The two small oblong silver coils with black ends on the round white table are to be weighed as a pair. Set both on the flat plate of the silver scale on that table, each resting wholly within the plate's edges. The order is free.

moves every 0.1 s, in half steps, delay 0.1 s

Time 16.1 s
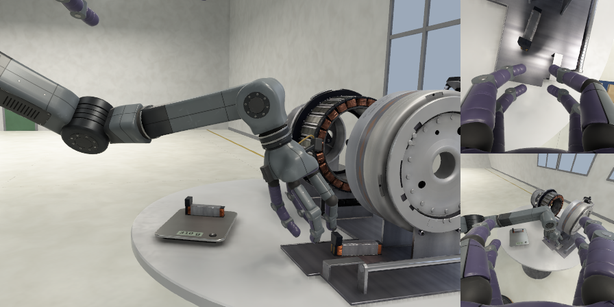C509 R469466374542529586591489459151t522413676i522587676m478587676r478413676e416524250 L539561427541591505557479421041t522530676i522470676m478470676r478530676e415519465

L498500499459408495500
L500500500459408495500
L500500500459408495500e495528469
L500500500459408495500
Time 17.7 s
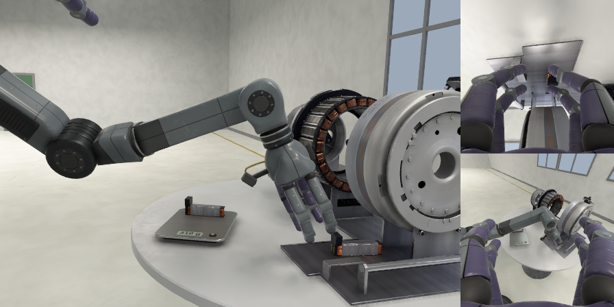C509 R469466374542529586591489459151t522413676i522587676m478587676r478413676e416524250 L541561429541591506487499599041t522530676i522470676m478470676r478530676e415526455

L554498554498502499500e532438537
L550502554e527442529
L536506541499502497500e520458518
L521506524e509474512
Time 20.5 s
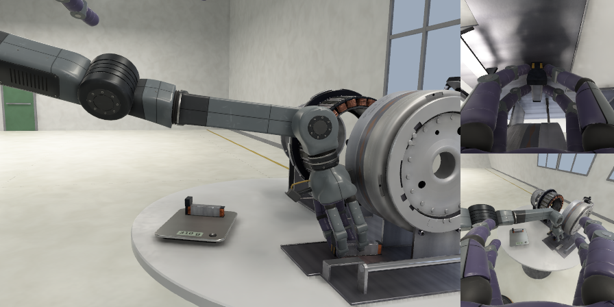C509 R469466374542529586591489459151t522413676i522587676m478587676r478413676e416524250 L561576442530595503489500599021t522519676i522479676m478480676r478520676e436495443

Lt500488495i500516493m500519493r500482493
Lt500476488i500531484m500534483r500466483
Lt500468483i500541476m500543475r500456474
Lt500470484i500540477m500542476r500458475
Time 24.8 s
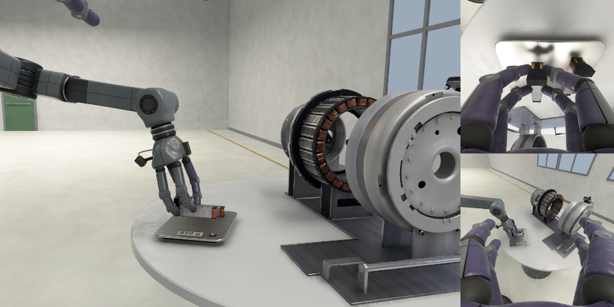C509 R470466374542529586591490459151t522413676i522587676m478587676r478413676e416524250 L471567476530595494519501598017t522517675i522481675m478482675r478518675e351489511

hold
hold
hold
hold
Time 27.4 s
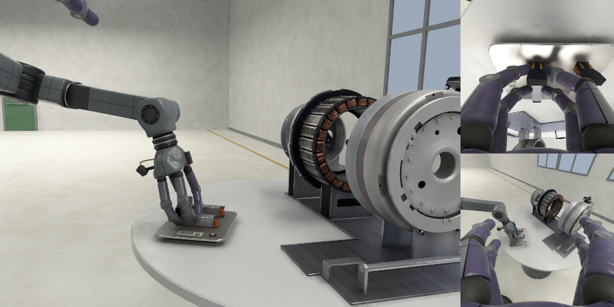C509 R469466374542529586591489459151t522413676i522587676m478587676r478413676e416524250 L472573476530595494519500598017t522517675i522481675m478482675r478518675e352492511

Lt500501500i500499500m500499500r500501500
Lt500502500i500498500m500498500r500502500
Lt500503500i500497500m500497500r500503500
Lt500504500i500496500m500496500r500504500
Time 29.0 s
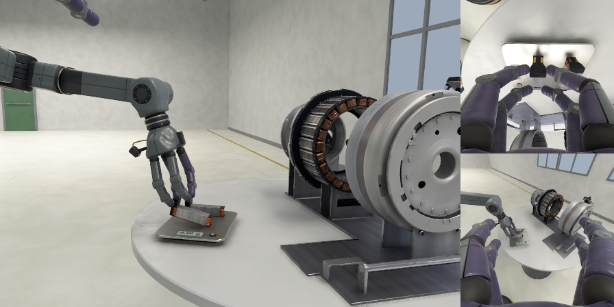C509 R469466374542529586591489460151t522413676i522587676m478587676r478413676e416524250 L465556477532595494518500598034t522526676i522474675m478476675r478524675e342477512

L461422508498502487500t500501500i500499500
L464428507497500489500t500499500i500501500
L467438506496502491500
L474452506498502492500
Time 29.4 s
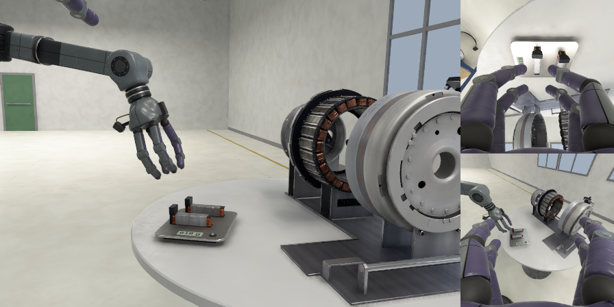C509 R469466374542529586591489460151t522413676i522587676m478587676r478413676e416524250 L458539478540591493519500598037t522528676i522472676m478473676r478527676e329457509

L482468503499500495500
L492484502
hold
hold
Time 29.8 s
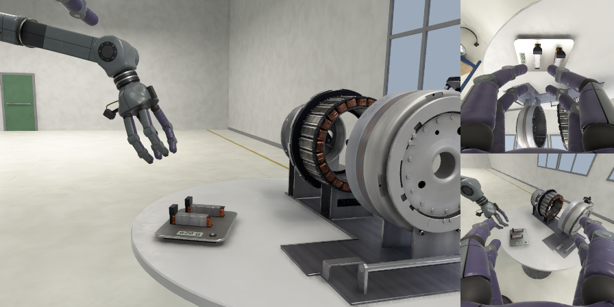C509 R469466374542529586591489459151t522413676i522587676m478587676r478413676e416524250 L454533479543590492519500598036t522527676i522473676m478473676r478527676e325451506

hold
hold
hold
L498500499
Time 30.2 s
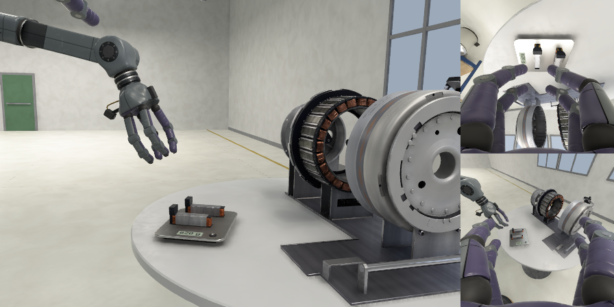C509 R469466374542529586591489459151t522413676i522587676m478587676r478413676e416524250 L454533479543590492519500598036t522527676i522473676m478473676r478527676e325451506

hold
hold
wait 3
L498500499
hold
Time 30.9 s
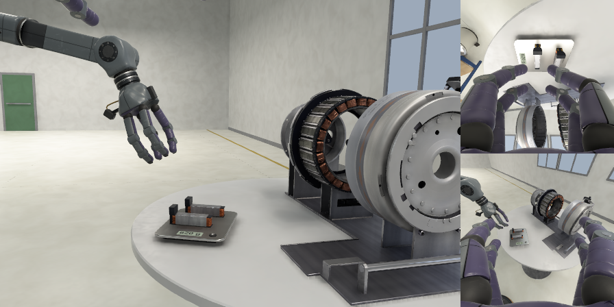C509 R469466374542529586591489459151t522413676i522587676m478587676r478413676e416524250 L454534479543590492519500598036t522527676i522473676m478473676r478527676e324451506

hold
hold
hold
hold
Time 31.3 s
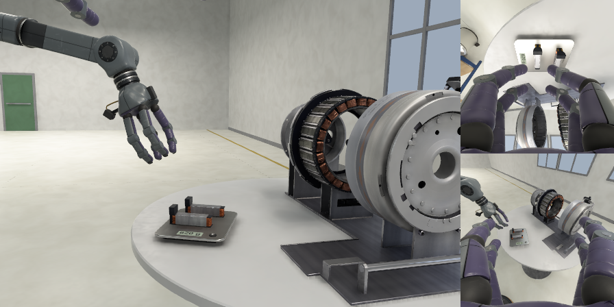C509 R469466374542529586591489459151t522413676i522587676m478587676r478413676e416524250 L454534479543590492519500598036t522527676i522473676m478473676r478527676e324451506

hold
hold
hold
hold
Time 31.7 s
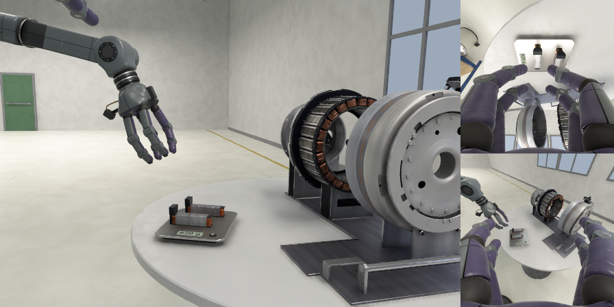C509 R469466374542529586591489459151t522413676i522587676m478587676r478413676e416524250 L454534479543590492519500598036t522527676i522473676m478473676r478527676e324451506

done
